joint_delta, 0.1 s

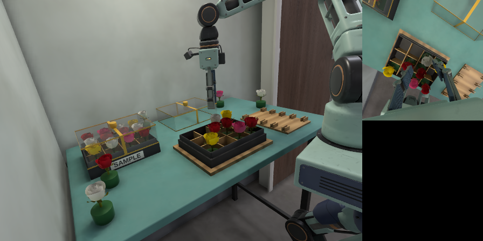R joints 59 42 92 113 -44 73 13, 432 54 167, 1 2 -100, 57 -82 -1, 64. Torso joints 295. Base. Camera -42 590 371, 73 -58 -35, -66 -75 -12

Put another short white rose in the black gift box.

R432477495480525507544500
